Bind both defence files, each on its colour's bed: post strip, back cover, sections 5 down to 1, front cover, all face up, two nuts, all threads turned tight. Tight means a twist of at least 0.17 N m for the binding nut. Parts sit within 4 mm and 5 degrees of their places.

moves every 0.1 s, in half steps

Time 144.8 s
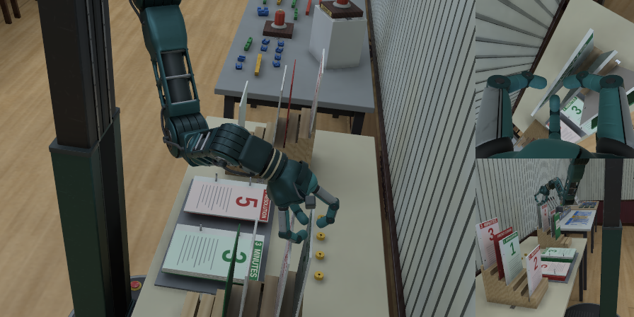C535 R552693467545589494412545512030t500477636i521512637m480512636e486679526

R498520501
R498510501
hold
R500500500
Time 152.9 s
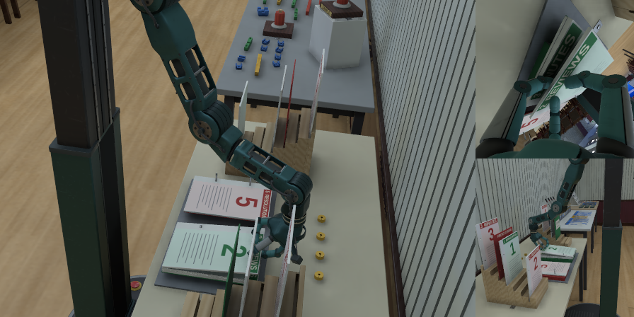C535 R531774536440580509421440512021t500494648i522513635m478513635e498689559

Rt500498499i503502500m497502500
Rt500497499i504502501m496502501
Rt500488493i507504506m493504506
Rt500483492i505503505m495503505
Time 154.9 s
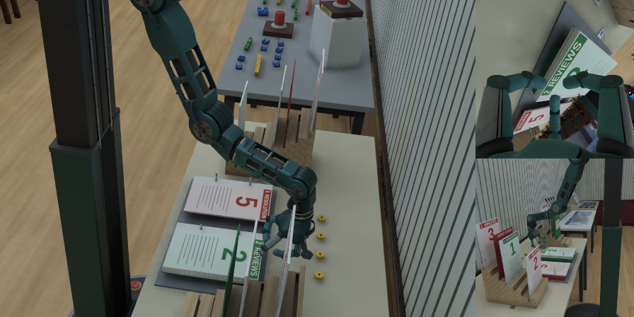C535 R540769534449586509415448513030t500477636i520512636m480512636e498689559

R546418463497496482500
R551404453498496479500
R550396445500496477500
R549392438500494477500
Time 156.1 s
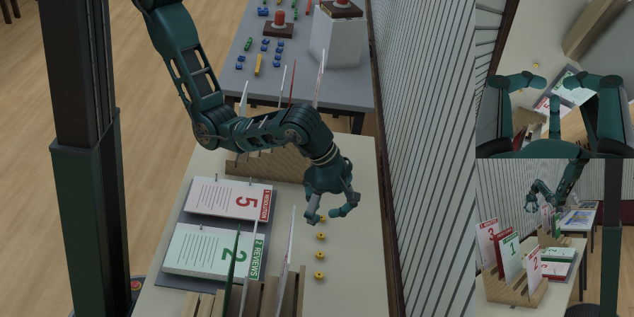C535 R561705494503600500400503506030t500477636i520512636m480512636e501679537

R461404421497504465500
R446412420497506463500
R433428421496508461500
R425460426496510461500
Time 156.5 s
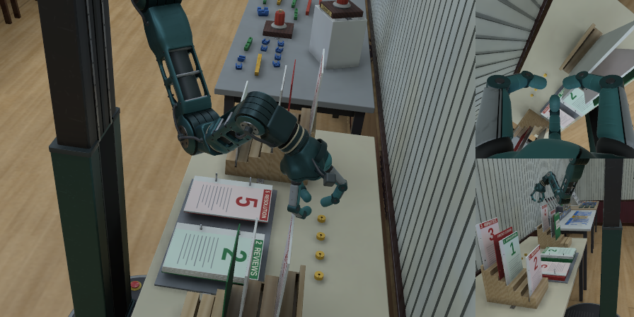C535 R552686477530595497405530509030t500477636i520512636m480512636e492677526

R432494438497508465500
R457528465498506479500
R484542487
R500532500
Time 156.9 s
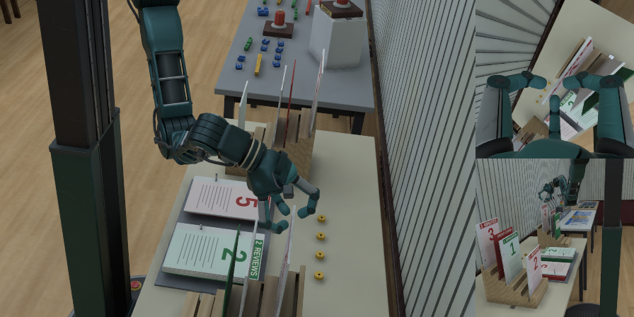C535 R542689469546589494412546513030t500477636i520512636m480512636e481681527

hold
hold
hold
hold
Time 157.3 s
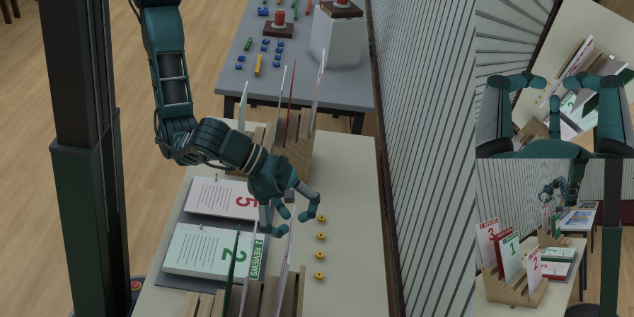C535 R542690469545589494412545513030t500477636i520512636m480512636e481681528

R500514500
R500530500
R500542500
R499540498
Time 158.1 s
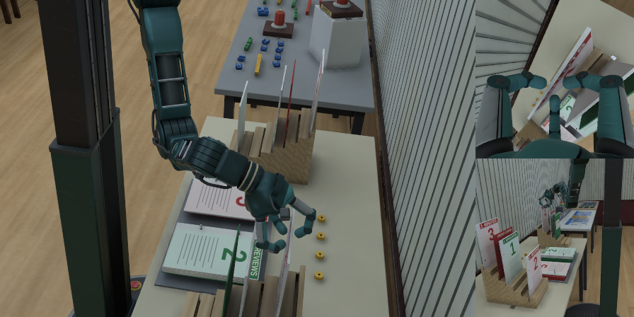C535 R542700469546589494412546512030t500477636i520512636m480512636e480684531

hold
hold
R500500500t500506504
Rt500508508
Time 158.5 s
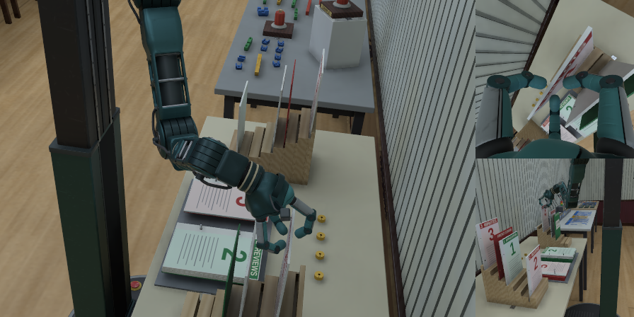C535 R542701469546589494412546512029t500478637i520512636m480512636e480684531

Rt500508507
Rt500511504
Rt500514500
Rt500516497
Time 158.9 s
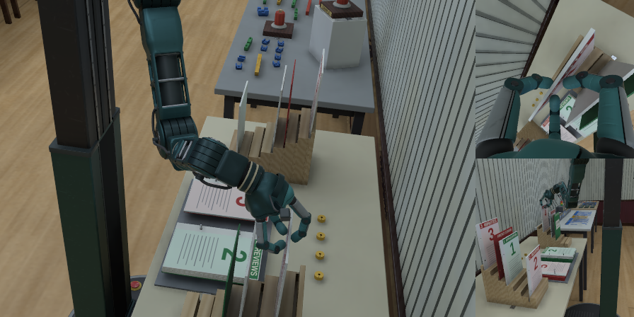C535 R542701469546589494412546512021t500491644i520512636m480512636e480684531

Rt500517494
Rt500521489
Rt500521486
hold
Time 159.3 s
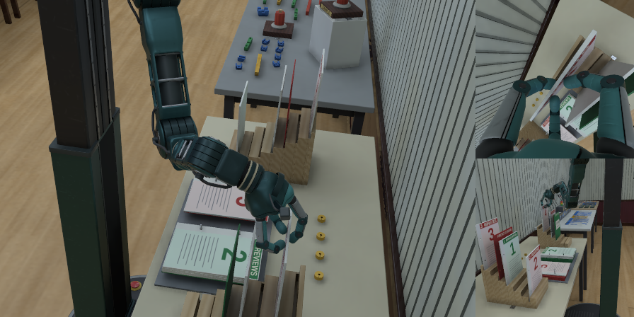C535 R542700469546589493412546512020t500495647i521512636m478512636e480684531

hold
R504480500i497499499m503499499
R509456501
R513430499
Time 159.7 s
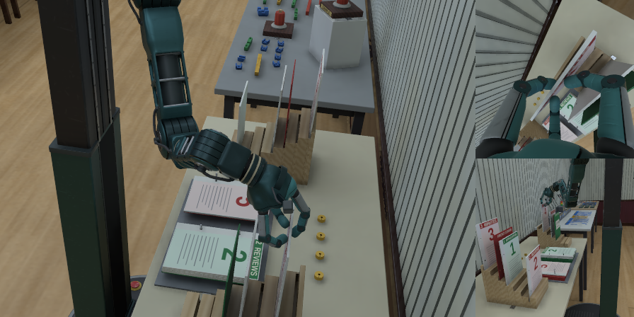C535 R543694469546589494412546513020t500496647i522513636m478513636e481683530

R513418506
R511410528
R511414558
R516438592
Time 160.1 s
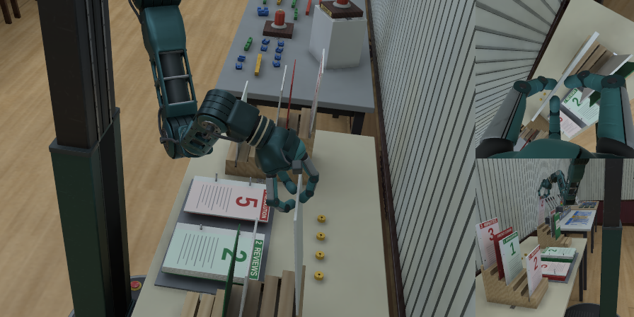C535 R546677476546589493412546512020t500496647i522513637m478513637e484679526

R519466617
R519486630
R518494632
R516502633
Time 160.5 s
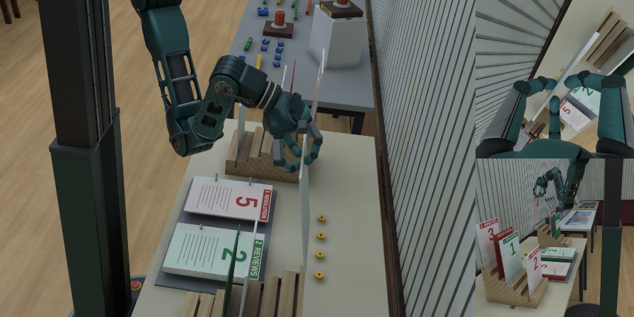C535 R550674504546589493412546513020t500496647i522513637m478513637e487686538

R517508628499496503500
R522524624494480511500
R528540618488462519500
R530558606482448526500
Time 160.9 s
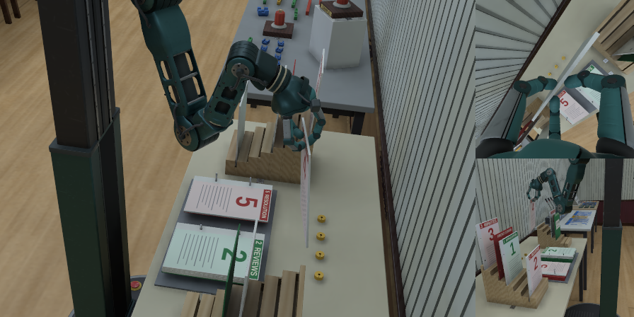C535 R554680529538592494408537493020t500496647i522513637m478513636e490690552

R529568594477442530500
R527574582474438533500
R523576577474434533500
R521578571473432532500
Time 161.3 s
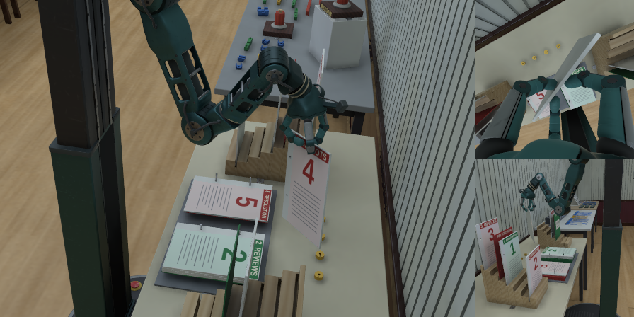C535 R559697547518598489416510447020t500496646i522513637m478513637e493691561

R517578566472432528500
R513576561471432524500
R509576558468432523500
R506572555466430517500
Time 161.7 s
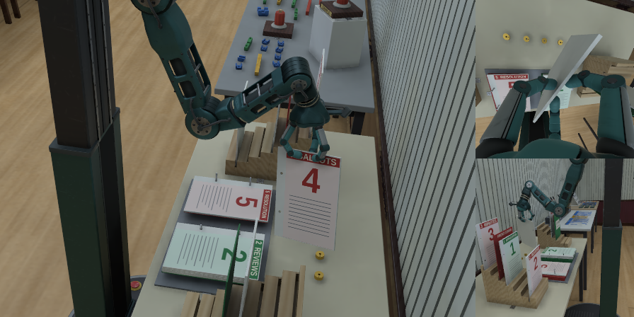C535 R562713559509596473452480414020t500496646i522513637m478513637e494692568

R503566552466430513500
R496558546468428506500
R492550540468426501500
R489540532471426496500
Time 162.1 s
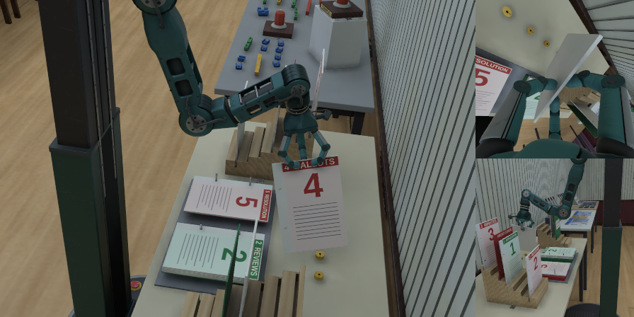C535 R561725568524588459502457409020t500496646i522513637m478513637e489694575

R486532525472426494500
R483522517476424492500
R485514512482428492500
R490506508489454494500
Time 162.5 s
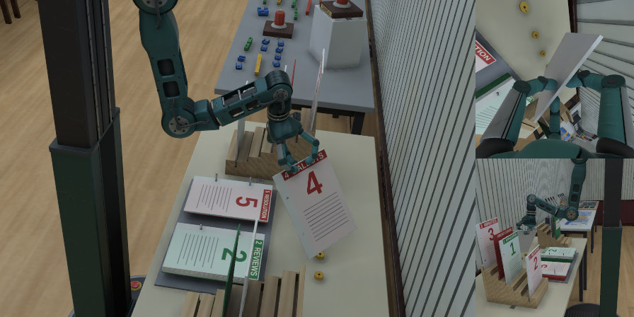C535 R559730572549580465542443429020t500496646i523513638m478513637e477697576

hold
hold
hold
R494502500496470495500
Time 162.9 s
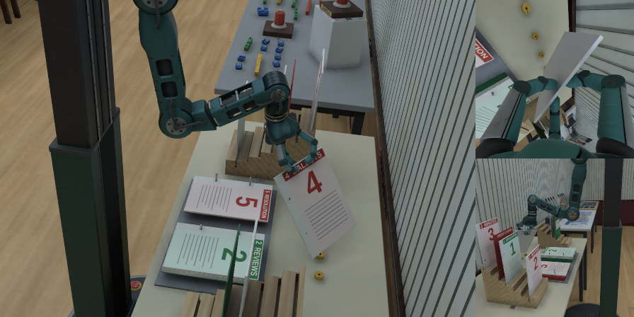C535 R559730572551579466544442432021t500496646i523513638m478513637e475697576

R487506499492440490500
R483508494491428488500
R485508493491428488500
R488506492493428488500
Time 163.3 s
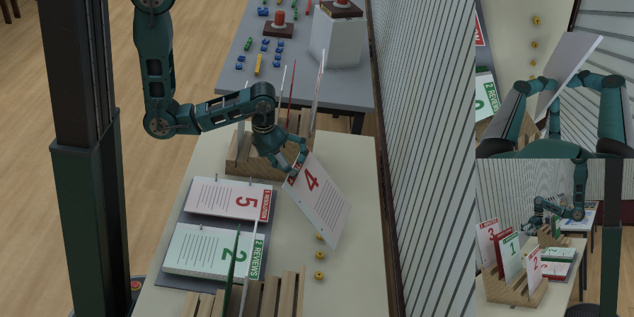C535 R556731571568573493567434465021t500496646i523513638m477513637e467698575

R493506492495430487500
R495506491497430486500
R491508493499430487500
R490506491499430487500
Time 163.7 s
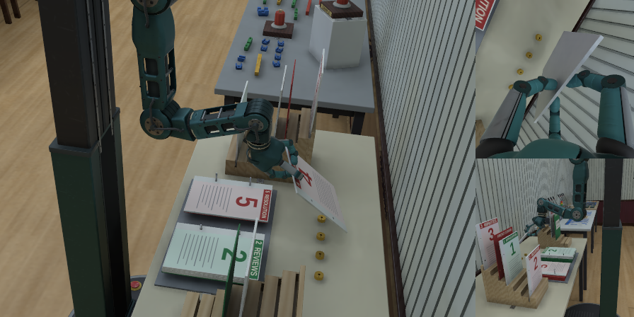C535 R554733571569567528569428500021t500496646i523513638m477513637e465698575

R492506490501430485500
R493506492502428484500
R493506492502426484500
R493506494503424486500
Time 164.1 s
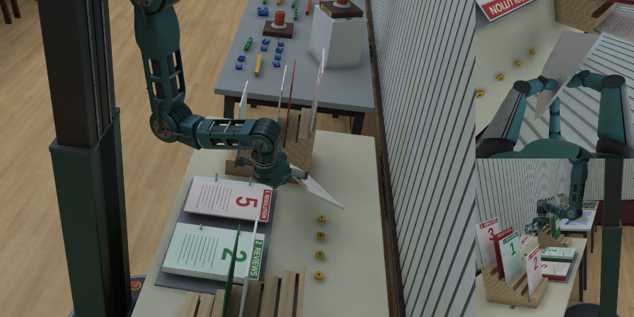C535 R552734570552559562552421532021t500496646i523513638m477513637e473697571

R494504496505424485500
R493502498505422485500
R492498501505422485500
R491496505506422487500
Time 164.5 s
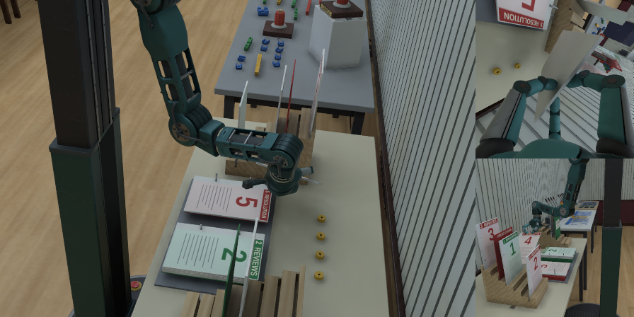C535 R550734570515552584520415549021t500496646i523513638m477513637e485694563

R492496512506420489500
R490496519505420492500
R488496524505420492500
R485496534506420493500
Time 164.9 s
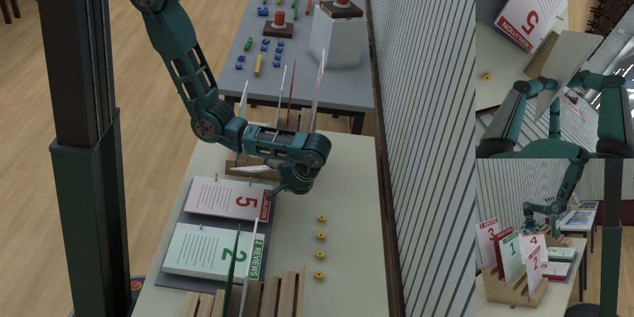C535 R546733574469549581485413547021t500496646i523513638m477513637e499689560

R482498543504420494500
R479498553504420494500
R475502563505420496500
R468504574503420497500
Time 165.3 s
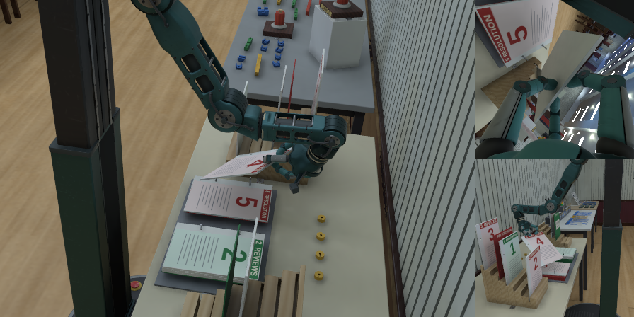C535 R541734585430549552460413528021t500496646i523513638m477513637e508685567

R463510578500422496500
R461524573498432494500
R463538561494444496500
R475546535495468498500
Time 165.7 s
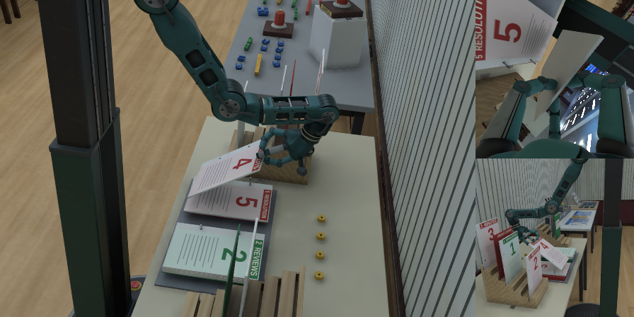C535 R532740598416552513448415508021t500496646i523513638m477513637e508686581

R490546512
R499530498502500499500
R501510497
hold
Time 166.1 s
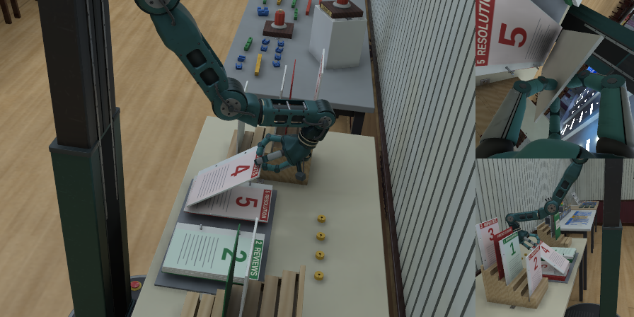C535 R532745598416553512448415507021t500496646i523513638m477513637e508685582

hold
hold
R500498500501500502500
R502504499
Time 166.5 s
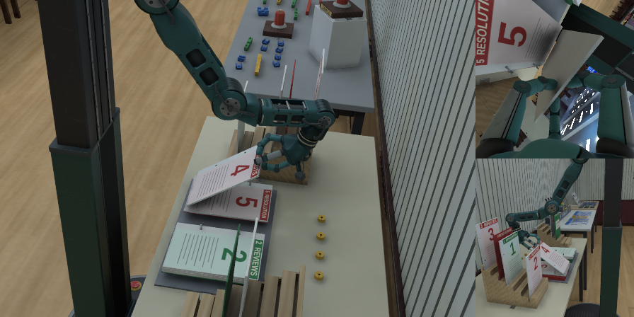C535 R532745599416552512448415507021t500496646i523513638m477513637e508685582

R503510497499498503500
R503516497497496499500
R504518500498498494500
R504518500499500485500
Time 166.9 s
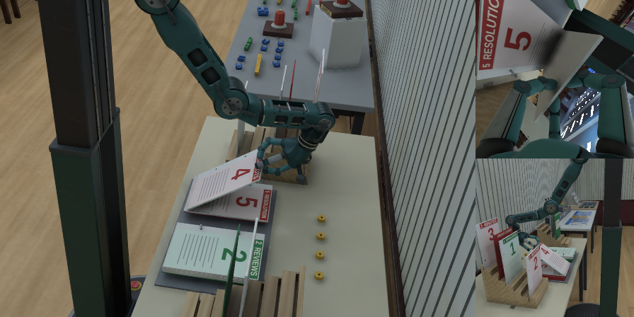C535 R533748598417555510446416507021t500496646i523513638m477513637e509685583

R506514498498500479500
R504512499497500475500
R504512499496500474500
R506518500498500479500
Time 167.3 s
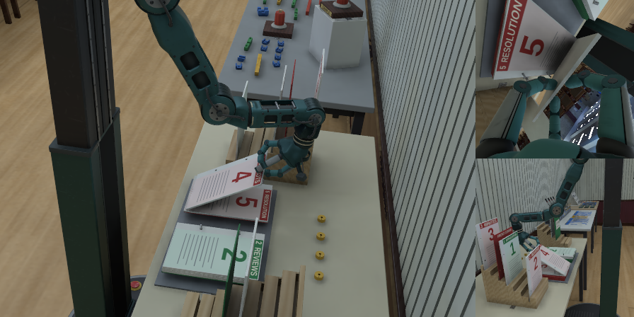C535 R534752598428569509432428509021t500496646i523513637m477513637e501689582

R508524499499500487500
R513532499499500492500
R515538499499500492500
R514538497499500492500
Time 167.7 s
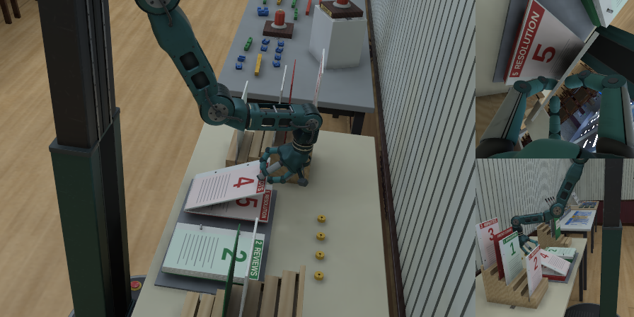C535 R537759598432573508427432509021t500496646i523513636m477513636e500690582

R512534498499500492500
R510534498500500494500
R506540500500500494500
R506540498500500494500
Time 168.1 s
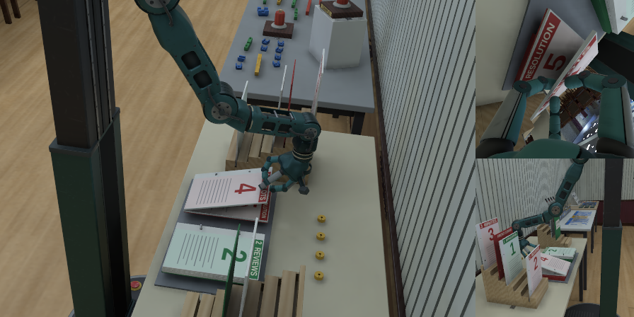C535 R539767597435576508425435510020t500496647i522513636m478513636e502688582

R506534500500500494500
R504526500500500494500
R502524499500500494500
R502524499500500494500
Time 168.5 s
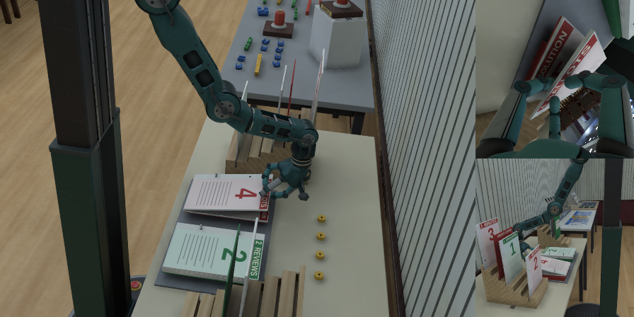C535 R540773597438578508422438510020t500496647i522513635m478513635e503688583

R502524499500500494500
R500518500
R500510500
hold
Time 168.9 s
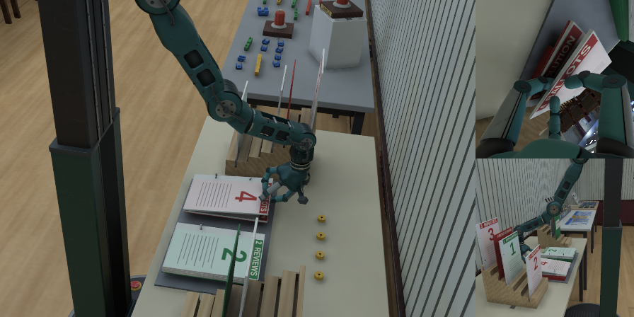C535 R540776597440579508421439510020t500496647i522513635m478513635e504687583

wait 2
Rt500510493i498499500m502499500
Rt500499500i499500500m501500500
Ri501500500m499500500
Rt500498499i502501500m498501500
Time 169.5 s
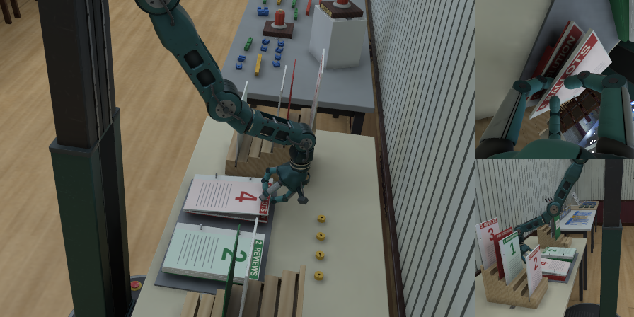C535 R540776597440579508421439510021t500494648i522513635m478513635e504687583

Rt500498499i503502500m497502500
Rt500497499i504502501m496502501
Rt500485496i507504506m493504506
Rt500483492i506503505m494503505
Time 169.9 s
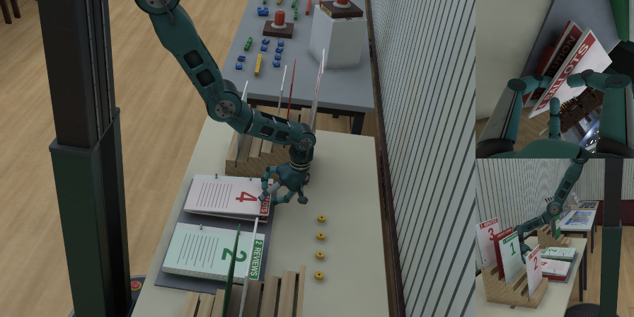C535 R540776597440580508421439510036t500484646i527516638m473516638e504687583

Rt500481488i503502502m497502502
Rt500487487i499500497m501500497
Rt500493488i497498497m503498497
Rt500503498i497498498m503498498
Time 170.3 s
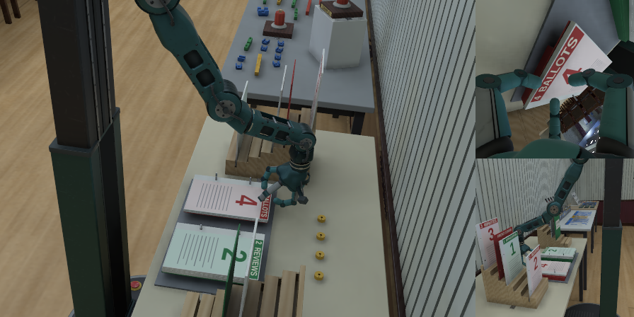C535 R540776597440580508421439510046t500469631i527516637m473516637e504687583

Rt500507504i496498499m504498499
Ri496498500m504498500
Rt500504503i496498500m504498500
R504500499499500498500i496498500m504498500
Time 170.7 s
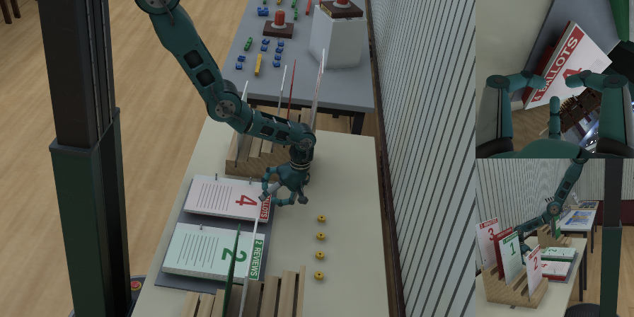C535 R540776597440580508421440510035t500476636i523513637m477513637e504687583

R518498497500500494500i496498500m504498500
R531492497498500488500
R539476496499500485500
R540460500499500485500
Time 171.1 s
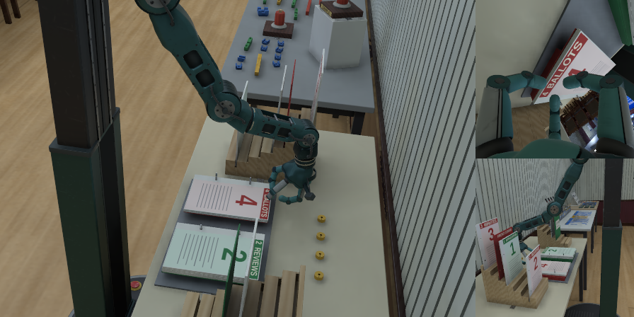C535 R547773596447584507416446510030t500477636i520512637m480512637e504687583

R549440505499502485500
R556424513496504484500
R564410523495506482500
R569402529495506481500
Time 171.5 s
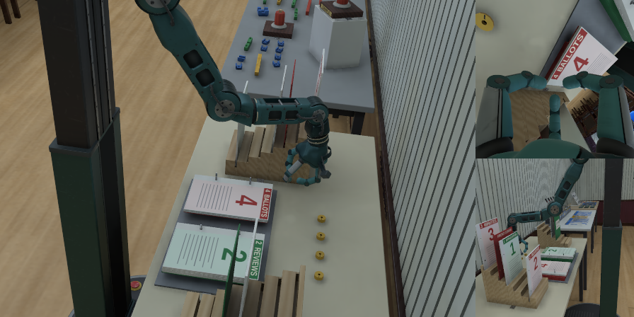C535 R560756600458591506411458514030t500477636i520512637m480512637e504687584

R572396532497506480500
R571396535497506480500
R569396540497506480500
R566396543496506478500
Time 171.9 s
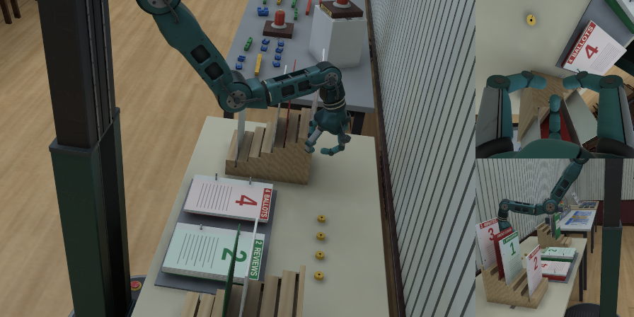C535 R575734608473596505406473520030t500477636i520512637m480512637e510683588

R561394547496506478500
R554394552495506476500
R548392559494504474500
R537394563494502472500
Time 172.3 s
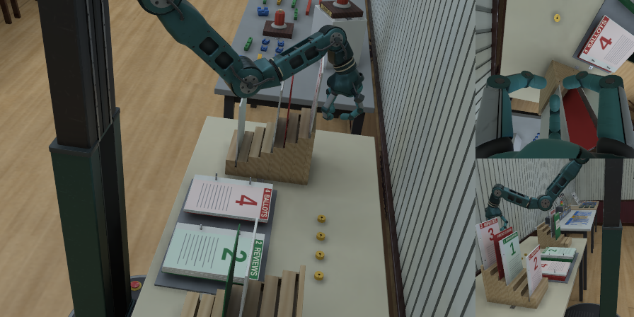C535 R587712619491600502403491524030t500477636i520512637m480512637e517676596

R524394570496500472500
R514396576495500470500
R499398582494498468500
R484404587491494465500
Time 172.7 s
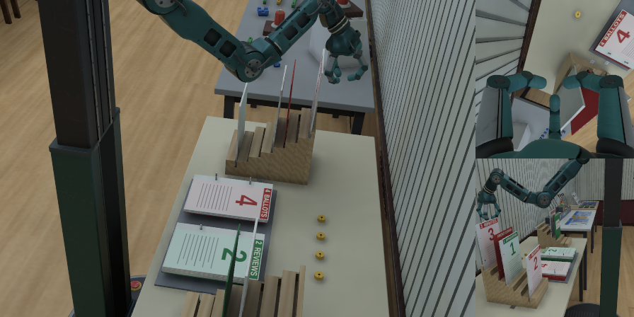C535 R589690635514599498404514523030t500477636i520512637m480511637e517671608

R469414593490492463500
R456430594492490462500
R449462592493490464500
R452498576492490469500
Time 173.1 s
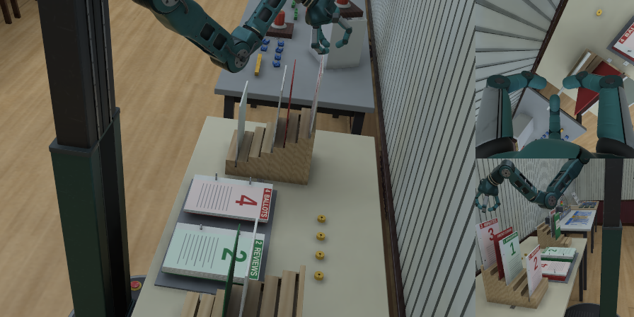C535 R581678654540591494410540514030t500477636i520512637m480511637e507671620

R470532544495494481500
R489542515
R500530500
hold
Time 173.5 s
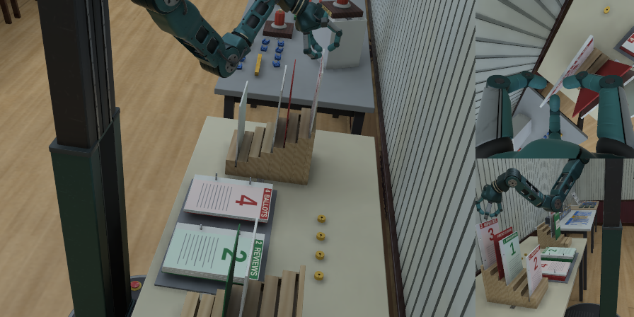C535 R578684658545589494412546512030t500477636i520512637m480511637e501675620

hold
hold
hold
R498514501
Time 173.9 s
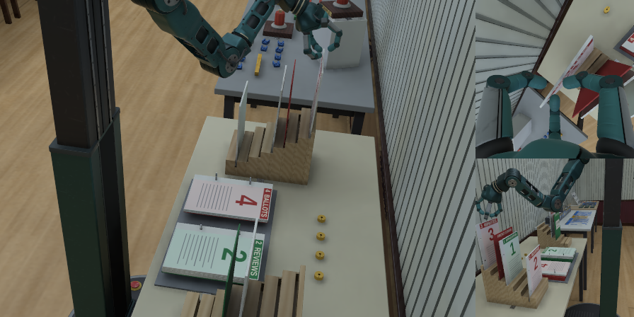C535 R578684658545589494412546512030t500477636i520512637m480511637e501675620

R497532499
R497542499
R497540499
R498532501
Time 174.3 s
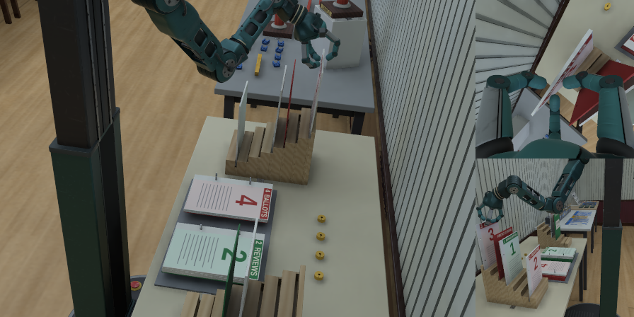C535 R578693658545589494412546512030t500477636i520512637m480511637e499678618

R498522501
R500510500
hold
hold
hold
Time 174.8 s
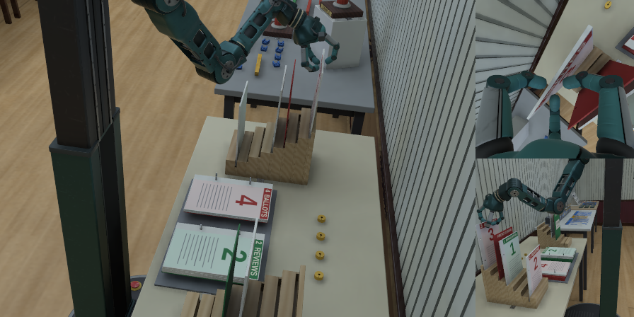C535 R578695658545589494412546512030t500477636i520512637m480511637e498679617

Rt500510506
Rt500508508
Rt500509507
Rt500513502
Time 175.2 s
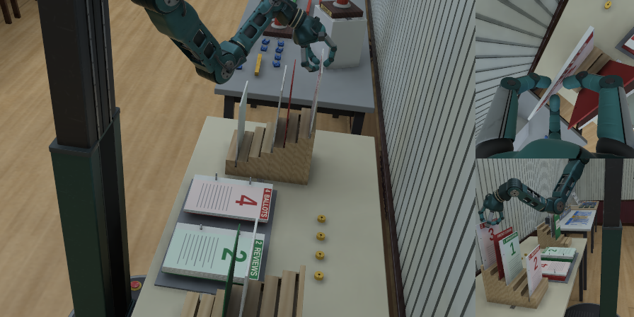C535 R578695658545589494412546512024t500485644i520512637m480511637e498679617

Rt500515499
Rt500517496
Rt500519492
Rt500522486
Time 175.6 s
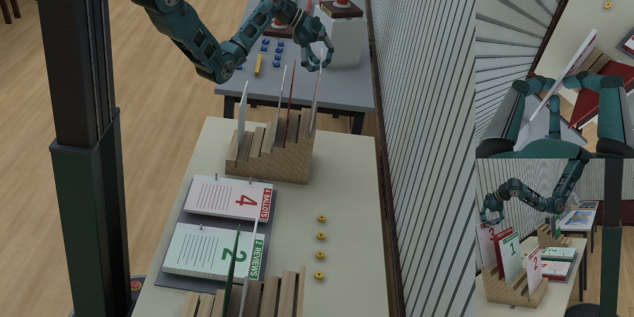C535 R578694658545589494412546512019t500495647i521512637m479512637e498678617

hold
Rm502499499
Ri498499499
hold
R500500500
R504480499
R507456497
